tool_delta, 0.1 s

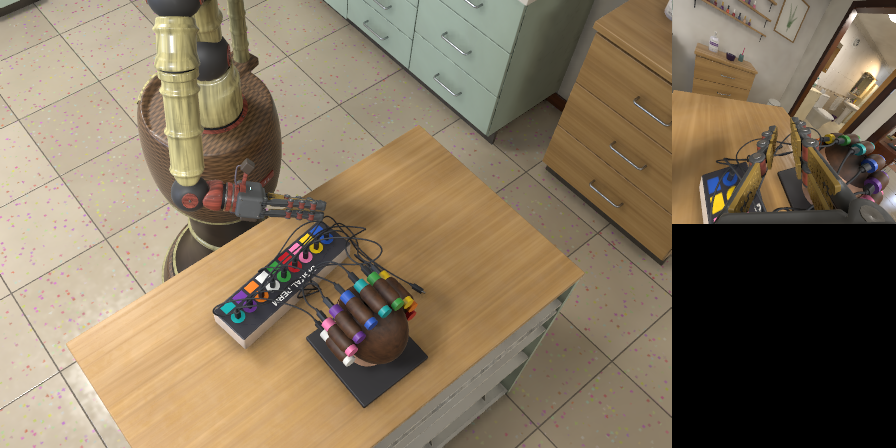R -16 1321 927, 97 24 4, 15 -48 -87, 21. Base. Camera 2437, 2 83 56, 100 -2 0

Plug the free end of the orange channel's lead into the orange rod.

R507505557538498465500 B500500500
